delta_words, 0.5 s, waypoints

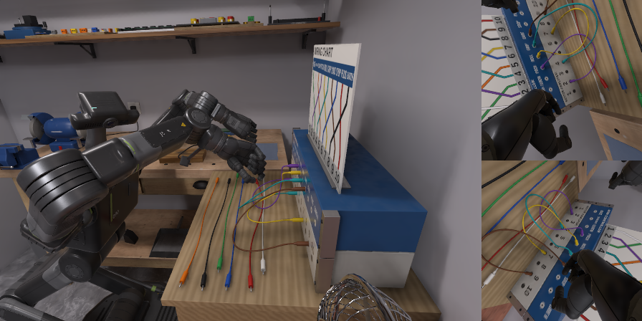R 36 322 579, 61 54 -59, 51 30 81, 13, tips 17 28 107, 17 66 108, 7 44 74, -10 40 66, -22 39 59. L 25 324 940, 49 57 66, -66 -25 71, 12, tips 17 -28 106, 17 -66 108, 7 -44 74, -10 -40 66, -21 -39 60. Base. Camera 513, -2 41 91, 100 4 0

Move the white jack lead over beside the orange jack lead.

R left 14 down 13 near 70 tipaway 6 cw 31 tipright 5 close 1t501500500i500499500m500500500r500499500l501500500 L right 30 down 12 away 21 tipnear 3 ccw 20 tipright 4 open 1t500501500i500500500m500500500r500500500l500500500 B500500500
